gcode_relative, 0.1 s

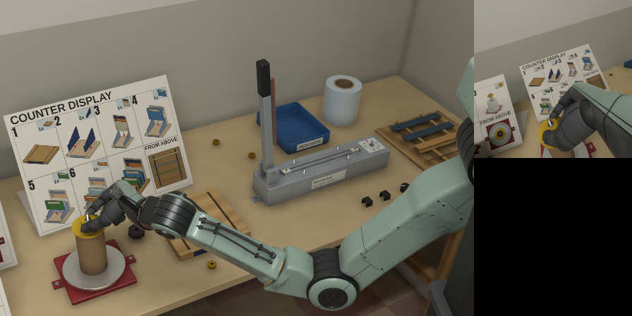R 290 721 166, 7 78 -63, 100 -9 0, 13, tips 19 33 149, 20 77 151, 8 52 89, -13 48 79. Camera -740 520 1101, 80 -8 -60, -7 -100 4

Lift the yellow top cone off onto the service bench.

G91 G1 X0.0 Y0.0 Z0.0 A0.0 B0.0 C0.0 S0.0
M100 (thumb) 0.5 2.9 -1.1
M100 (index) 0.4 -2.3 -1.1
